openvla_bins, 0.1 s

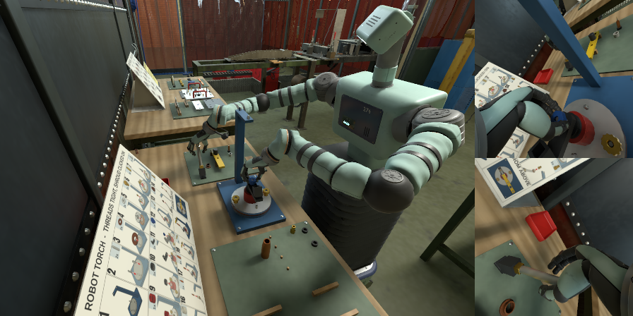R -173 -27 985, -10 70 71, -93 18 -31, 30, tips 13 18 104, 20 60 105, 5 61 105. L 55 79 791, -2 84 55, 98 14 -17, 17, tips 19 -25 104, 21 -54 105, 4 -54 105. Base. Camera 624, 1 -84 -55

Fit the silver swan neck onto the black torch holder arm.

128 128 128 128 128 128 68 128 128 128 128 128 128 128 128 128 128 128 128 128 128 128 5 128 128 128 128 128 128 128 128 128 128 128 128
